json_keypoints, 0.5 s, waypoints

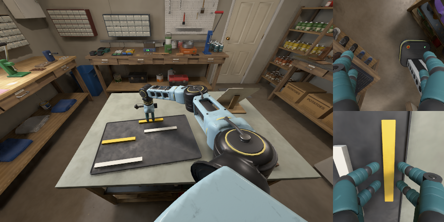R 567 -391 48, 0 0 -100, 78 -62 0, 28, tips 19 -22 131, 19 22 131, -19 22 131, -19 -22 131. L 393 411 303, 0 0 -100, 0 -100 0, 112, tips 19 66 131, 19 -66 131, -19 -66 131, -19 66 131. Base. Head -47 42. Camera 110 -61 613, 50 -55 -67, -73 -68 0
{"right": {"points": [567.5, -390.3, 167.7, 548.4, -375.8, 47.7, 586.0, -405.9, 47.8], "thumb": [18.8, -22.3, 130.9], "index": [18.6, 22.1, 131.0], "middle": [-18.6, 21.7, 130.8], "ring": [-18.6, -22.0, 131.1]}, "left": {"points": [393.2, 411.3, 423.3, 393.0, 345.4, 303.4, 393.0, 477.1, 303.2], "thumb": [18.6, 66.1, 131.0], "index": [18.6, -66.1, 131.0], "middle": [-18.6, -66.1, 131.0], "ring": [-18.6, 66.1, 131.0]}, "base": [0.0, 0.0, 0.000], "head": [-0.825, 0.733]}

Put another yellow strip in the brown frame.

{"right": {"points": [566.6, -391.5, 147.4, 548.0, -376.3, 27.4, 585.6, -406.7, 27.4], "thumb": [18.8, -22.3, 131.7], "index": [18.6, 22.1, 131.3], "middle": [-18.6, 22.0, 131.6], "ring": [-18.6, -21.9, 131.0]}, "left": {"points": [393.2, 411.4, 423.2, 393.1, 345.5, 303.3, 393.1, 477.2, 303.2]}}
